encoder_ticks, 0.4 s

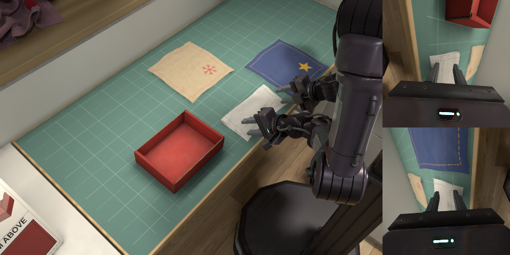R joints 39 20 -144 85 66 -67 -8, 303 -104 35, 73 0 -68, -68 2 -73, 34. L joints -19 21 -59 87 49 -20 -66, 308 91 35, 73 0 -68, 68 -2 73, 34. Torso joints 921. Base. Camera -25 783 979, 39 -47 -79, -74 -67 3
2489,2272,413,3018,2796,1287,1952,34,1833,2288,1374,3039,2609,1819,1298,34,921,0,0,2048

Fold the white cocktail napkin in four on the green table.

2472,2376,535,3138,2681,1313,1909,34,1814,2318,1390,3137,2586,1696,1261,34,921,0,0,2048
